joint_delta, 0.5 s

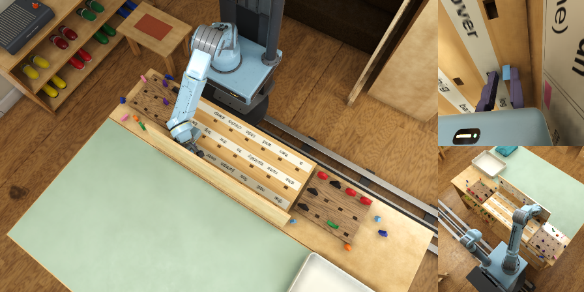R joints -29 38 -19 107 27 39 63, 563 156 20, 11 16 -98, 99 0 11, 22. Torso joints 390. Base. Camera 868 611 1342, -28 -26 -93, -56 83 -6

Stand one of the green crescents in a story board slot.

R552437479526452552444500
